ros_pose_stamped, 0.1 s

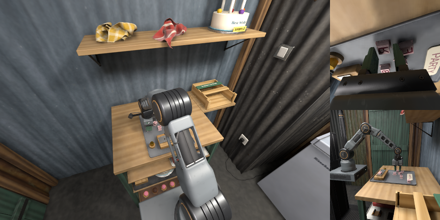R 559 53 892, 0 1 -100, 99 -15 0, 35. Base. Camera 18 138 1523, 69 -25 -67, -34 -94 0
pose: {position: {x: 0.5587, y: 0.0526, z: 0.8915}, orientation: {x: -0.759, y: -0.651, z: -0.004, w: 0.001}}
gripper: {position: 0.0347}
base: {forward: 0.0000, left: 0.0000, turn_left: 0.000}

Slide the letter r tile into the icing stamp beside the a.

pose: {position: {x: 0.5587, y: 0.0527, z: 0.8875}, orientation: {x: -0.759, y: -0.651, z: -0.004, w: 0.000}}
gripper: {position: 0.0107}
base: {forward: 0.0001, left: 0.0000, turn_left: 0.000}
